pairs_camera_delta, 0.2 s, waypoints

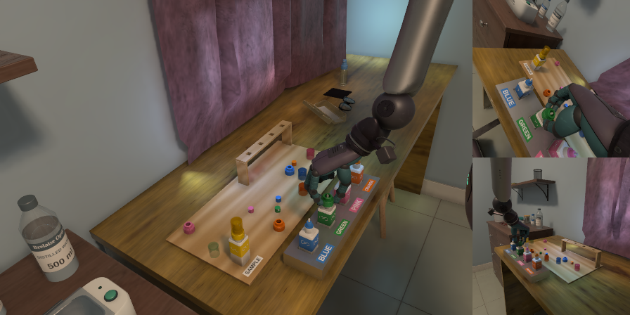R 205 91 806, 9 84 54, -99 0 16, 20, tips 14 29 124, 23 64 125, 6 64 125, -10 43 56, -22 42 51. Base. Camera 635, -9 -84 -54

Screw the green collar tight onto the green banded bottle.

position x=+0 y=+1 z=+1 rotation rx=+1.1 ry=+10.5 rz=+6.7 grip=-14 thumb thumb_x=+1 thumb_y=+14 thumb_z=-4 index index_x=-1 index_y=-6 index_z=-2 middle middle_x=+0 middle_y=-7 middle_z=-2 ring ring_x=+0 ring_y=+0 ring_z=+0 little little_x=+0 little_y=+0 little_z=+0 | base forward=+0 left=+0 turn_left=+0.0
